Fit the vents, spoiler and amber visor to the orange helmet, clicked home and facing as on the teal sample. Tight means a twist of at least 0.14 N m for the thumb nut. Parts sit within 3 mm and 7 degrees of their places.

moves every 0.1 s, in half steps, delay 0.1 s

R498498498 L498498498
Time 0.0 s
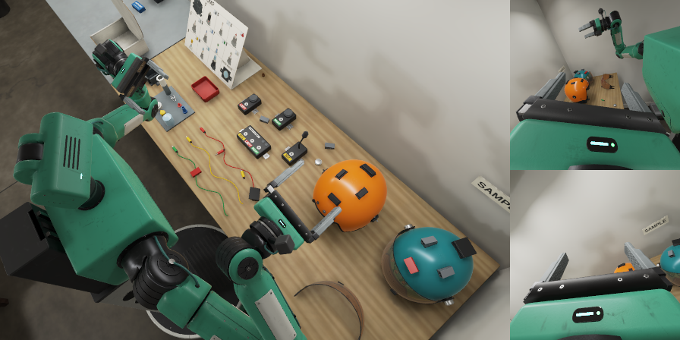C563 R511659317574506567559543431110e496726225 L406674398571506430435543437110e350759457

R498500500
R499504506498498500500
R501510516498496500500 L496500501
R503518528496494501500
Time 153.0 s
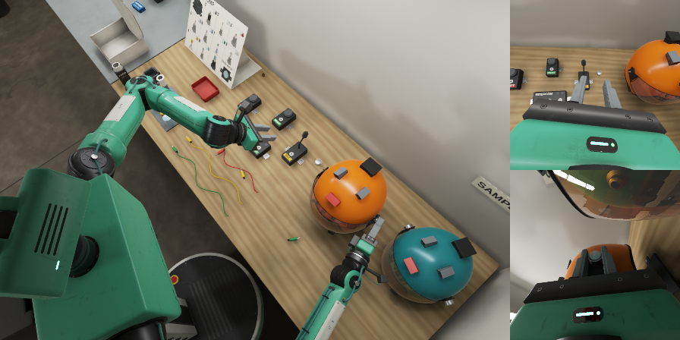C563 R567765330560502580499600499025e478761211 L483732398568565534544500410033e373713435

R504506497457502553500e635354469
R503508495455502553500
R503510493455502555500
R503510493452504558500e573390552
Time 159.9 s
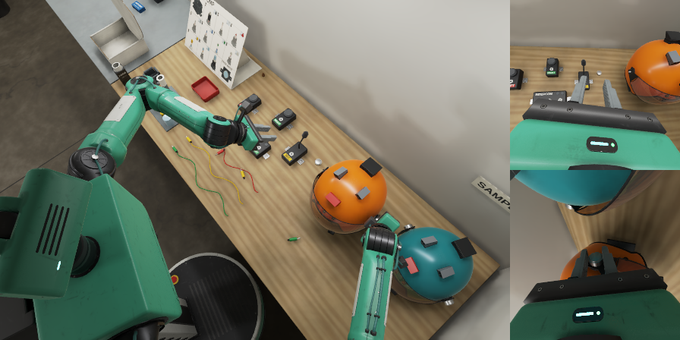C563 R566768329524583549433551446027e517712216 L484732398568565534545500410033e373713435

hold
hold
R497498496498500502511
hold
hold
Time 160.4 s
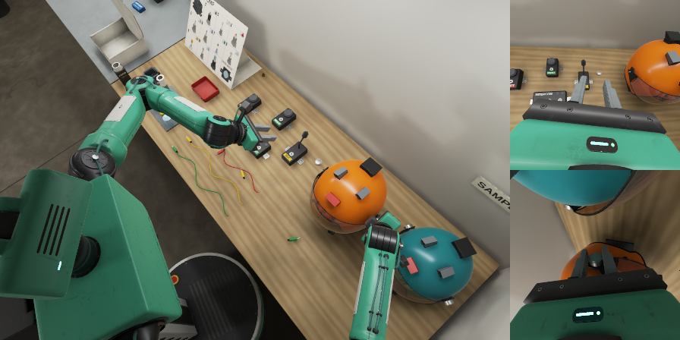C563 R566768329523584549433550446033e518711217 L484732398568565534544500410033e373713435

hold
R500496498
R501490494
R502484487
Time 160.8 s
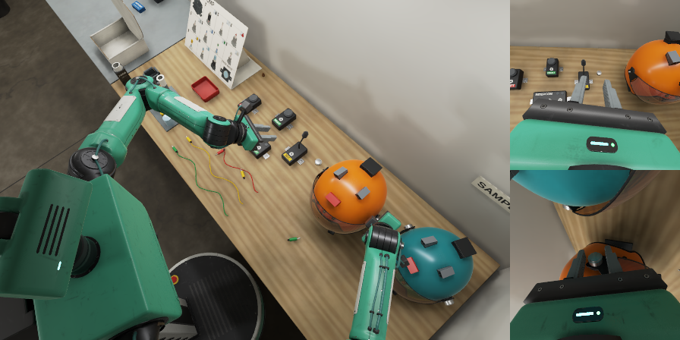C563 R566768329522585548432549445038e518711217 L484732398568565534545500410033e373713435

R501474482
R498464476
R491448475
R485436476
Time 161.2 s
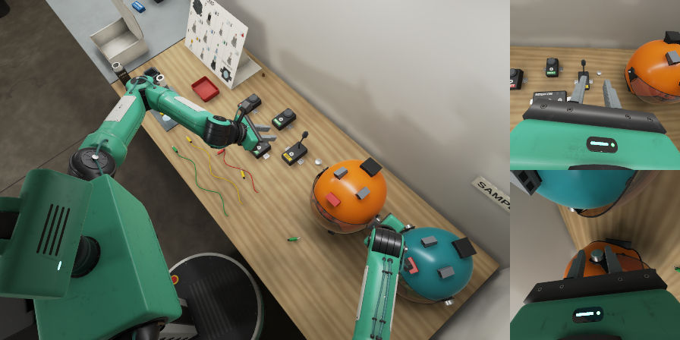C563 R566762325523585548432549445038e518709213 L484732398568565534544500410033e373713435

R482428479
R480430479
R485442483
R490458488e502478489
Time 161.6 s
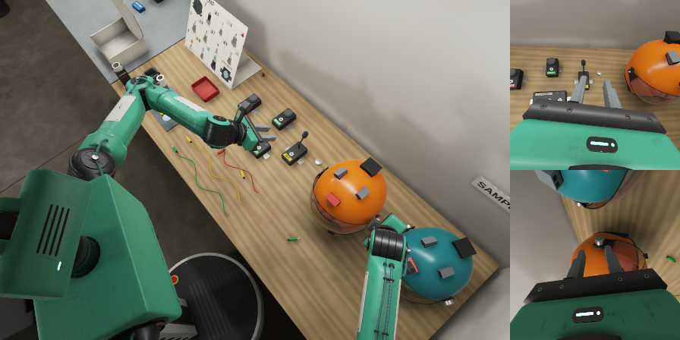C563 R562747321523584548432550445038e518703207 L484732398568565534544500410033e373713435

R493478493
hold
hold
hold
L506494501498500498500
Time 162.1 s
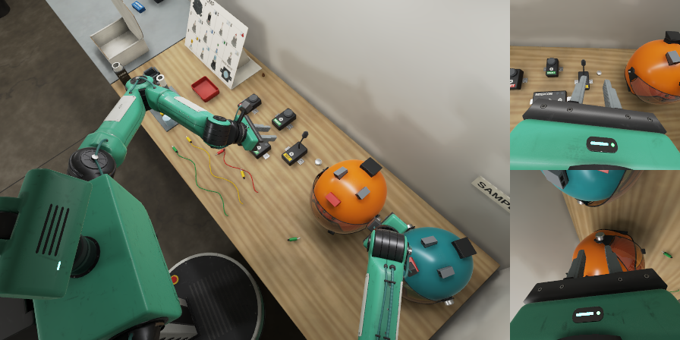C563 R562743320523585548432549445038e519700205 L484732398568565534545500410033e373713435

L519490505494498499503
L538498509490496500500
L557512512486496503507
L572534513485496507500
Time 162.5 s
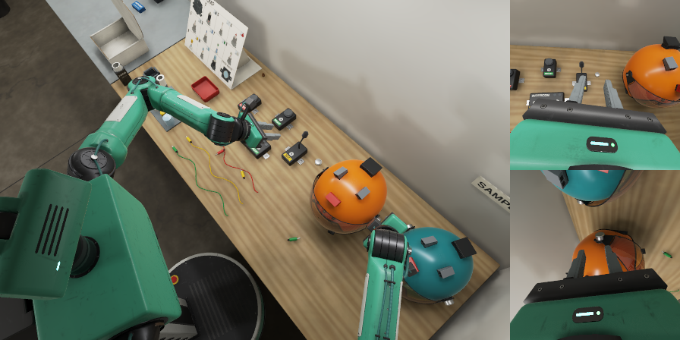C563 R561743319523585548432549445038e519700205 L488731399568566532546496411036e376714434

L582550515484496511508
L582568515485496515500
L578578514485496517508
L571586511486496523500
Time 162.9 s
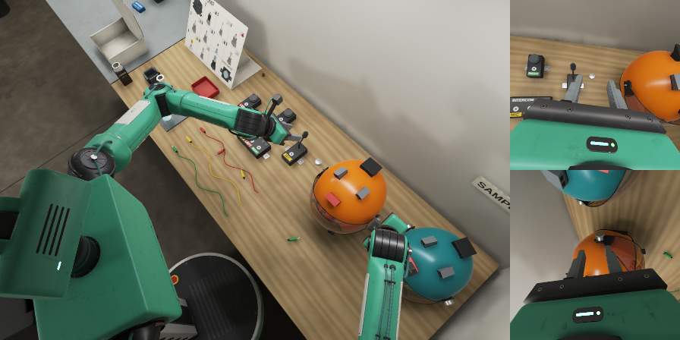C563 R562744320523585548432549445038e519700205 L505742402561575526549489414048e390719430

L565590510484496525507e581516465
L559596509483496530500
L552598509482496534504
R498496500 L540600507481494540500
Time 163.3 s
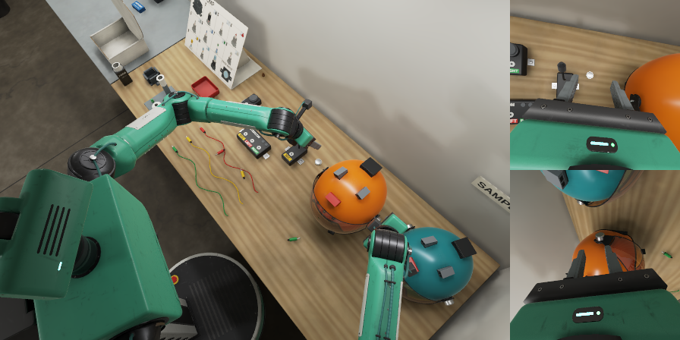C563 R562744319523585548432549445038e519700205 L520761405545587518554489416063e406723422

L527598505482494544500
L513588502484494544500
L502570500485494537500
L493548497489496528500
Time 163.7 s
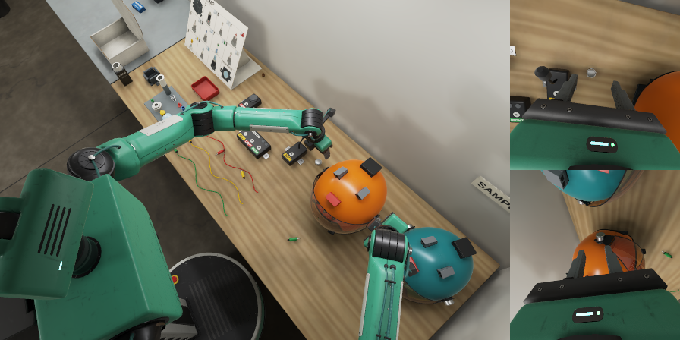C563 R562743320523585548432549445038e519700205 L527782406516599506560496420067e425724410

L491526498493498520500
L494510499
hold
L496498501500500500500
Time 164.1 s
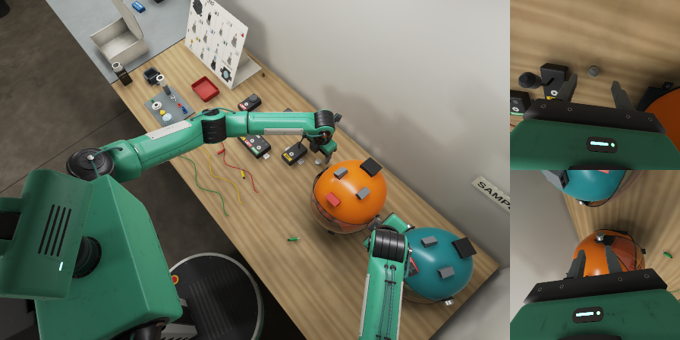C563 R562743319522585548432549445038e519700205 L526790406500600500562500421067e433724403

hold
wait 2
L498498498
hold
hold
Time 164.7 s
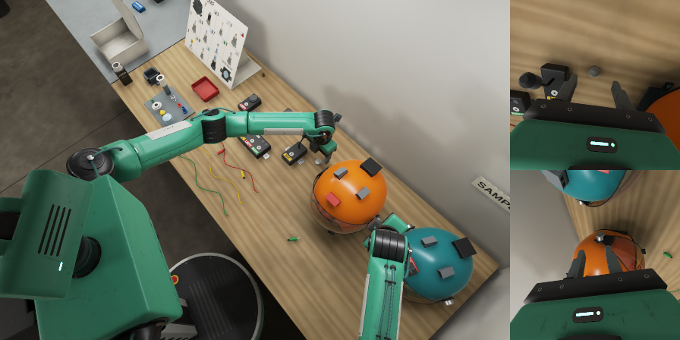C563 R562743319522585548432549445038e519700205 L526790406500600500562500421067e433724403

L498504500500500500497
L496512499500500500492
L496524499
L494532501500498498495
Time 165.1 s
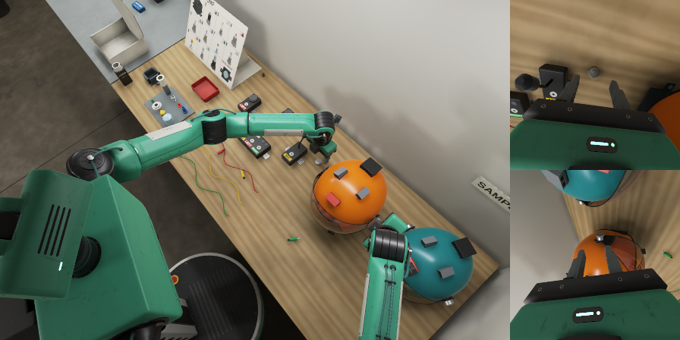C563 R562743319522585548432549445038e519700205 L526792406500600500562500421059e433724402

L494538501
L494540501
L496536499
L496530499
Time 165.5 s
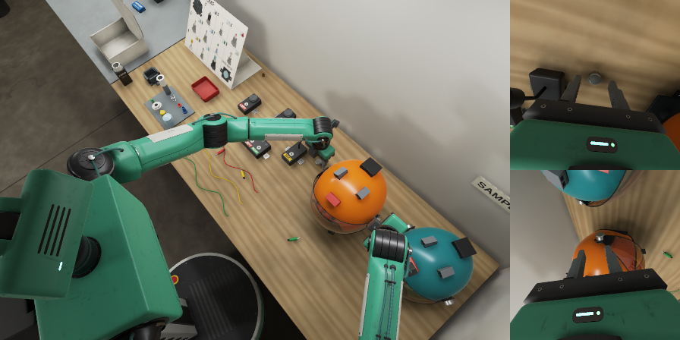C563 R562743320522585548432549445038e519700205 L526800406500600500562500422054e433727400

L498522498
L498518498
L498510500
L496508501
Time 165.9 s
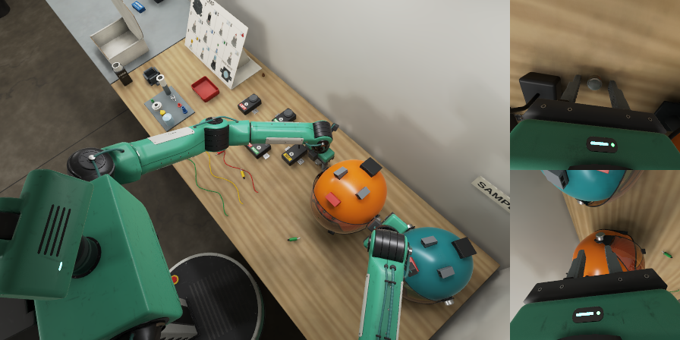C563 R562743319523584549432549445038e519700205 L526805406500600500562500422054e434728398

hold
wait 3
L498502500
L498496500498500500460
L498496500498500500460
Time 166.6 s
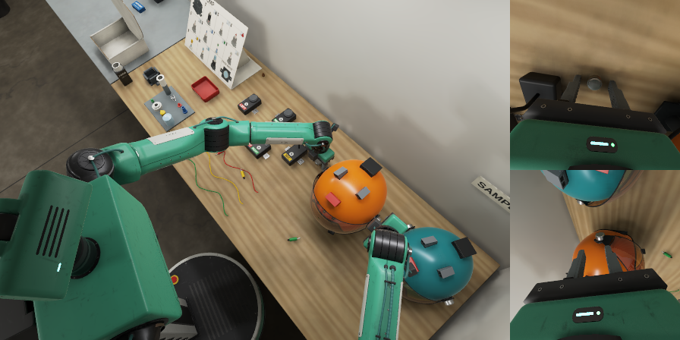C563 R562743319522584549432549445038e519700205 L526805406500600500562500422054e434728397

L498496500500500500460
L496496499500502498468
L496496499
L496496501500500500500
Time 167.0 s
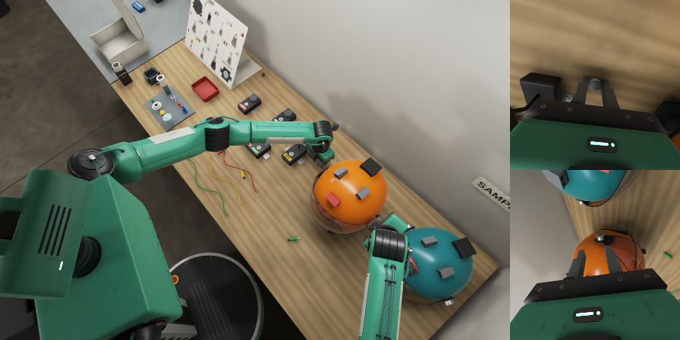C563 R562743320522585548432549445038e519700205 L526805406500600499562500422027e434728398

hold
hold
hold
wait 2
L496496499
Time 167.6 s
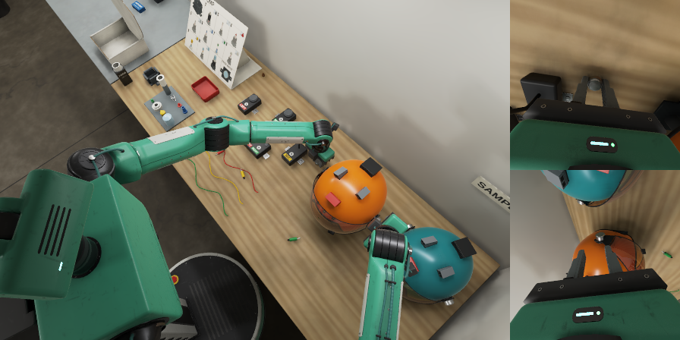C563 R562743319522585548432549445038e519700205 L526804406500600499562500422027e434728398

hold
hold
hold
L496490501
L496480499
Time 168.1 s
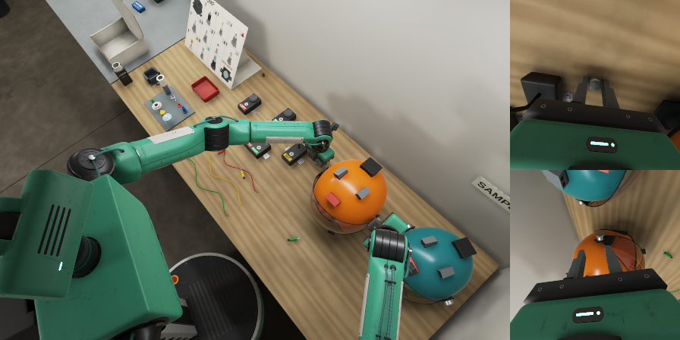C563 R562743319522585548432549445038e519700205 L525804406500600499562500422027e434728398

L495464493499502496500
L489448486497504493500
L481428477492510489500
L475412466487514484500
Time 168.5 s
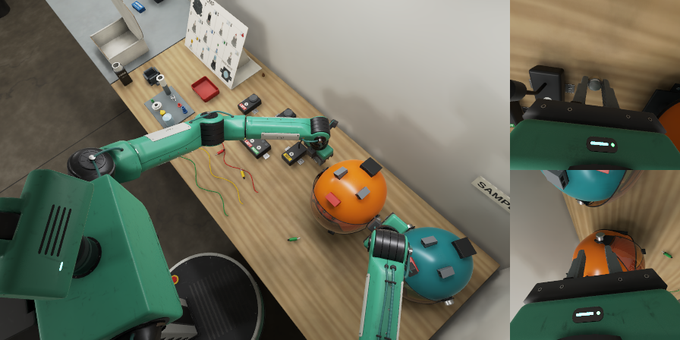C563 R562743319522585549432549445038e519700205 L524796404504600498560496420027e430727403

L471402455482518479500
L468394447477522476500e437504542
L469390445472524473500
L474388446470524469500
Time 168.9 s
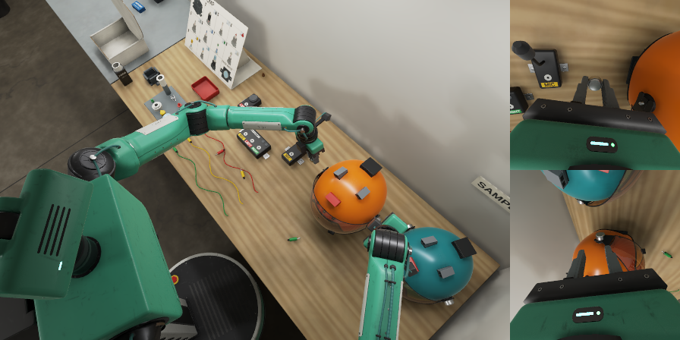C563 R562743320522585549432549445038e519700205 L518775394518597484546477414027e417727414

L479388451465524466500
L486390456463524464500
L493400465459524465500
L501410471455522464500
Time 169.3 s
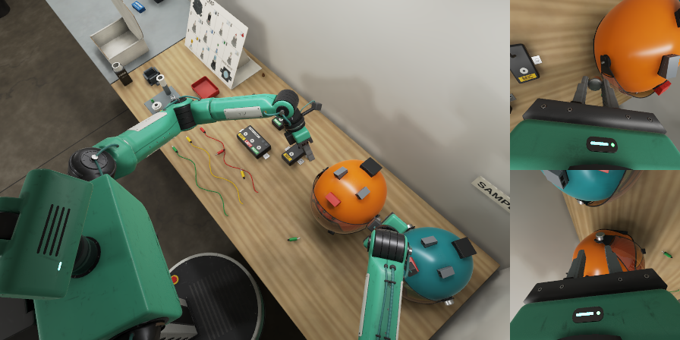C563 R561743320522585548432549445038e519700205 L515752385536583456522447418027e405728420

L507436482452518462500
L513462493450514462500
L517496503448508463500
L518528509451502464500e495576440
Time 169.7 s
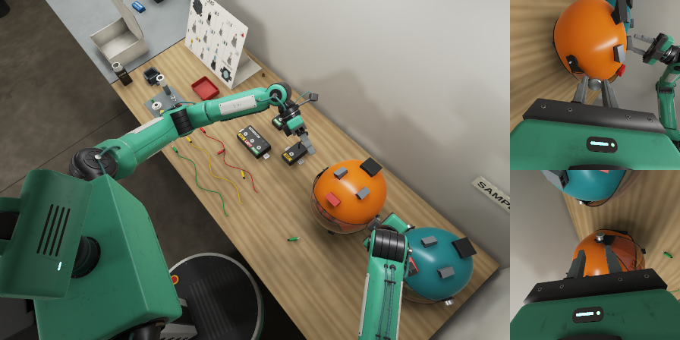C563 R562743320522585548432549445038e519700205 L517740382547551428495420440027e401734418

L516560511455494468500
L510580512458490471500
L504586511467490476500
L500578508476490480500
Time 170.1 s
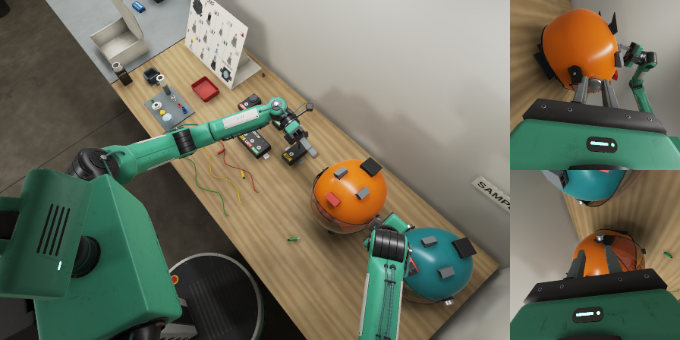C563 R562743320523585548432549445038e519700205 L520754385557514419477408468027e398750405

L499558504483492487500
L498538502490494492500
L498516500
hold
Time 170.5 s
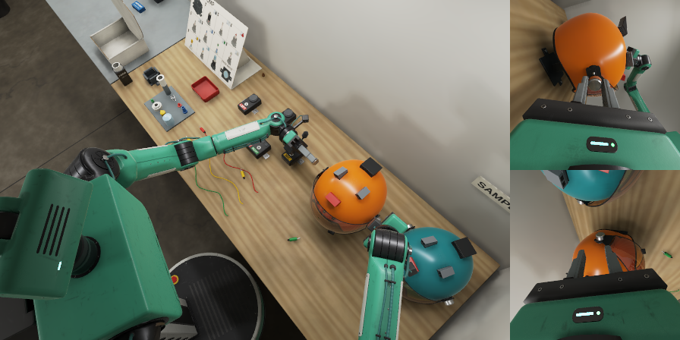C563 R562743320522585548432549445038e519700205 L520765386562500421470408476027e398757396

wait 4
L498498498
hold
hold
hold
L503496495
L507496493
L514496485498498500500
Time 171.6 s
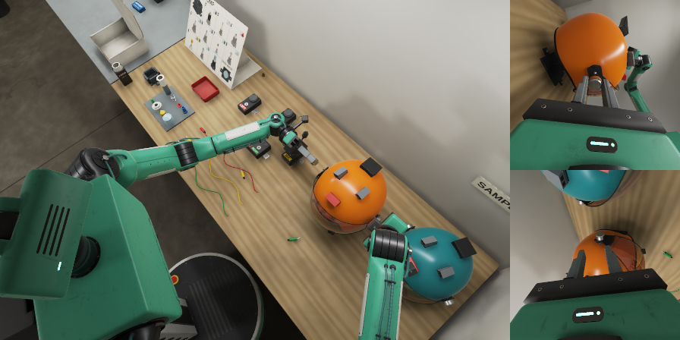C563 R562743320522585548432549445038e519700205 L520765386562500421470408476027e399757396

L517496483
L518496478
L514498479
L508500480
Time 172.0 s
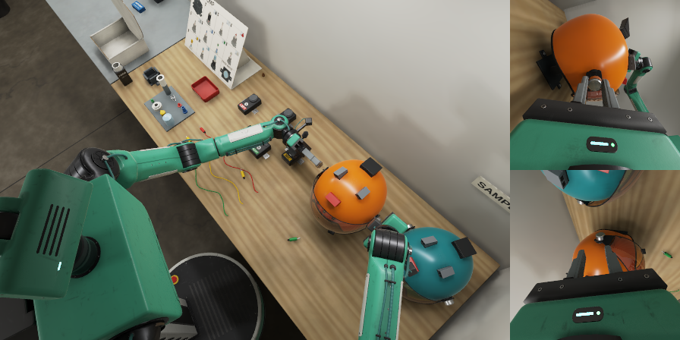C563 R562743320522585548432549445038e519700205 L524765382562500422470407477027e401757394

L503500483
L500500488
L499498492
L499498496
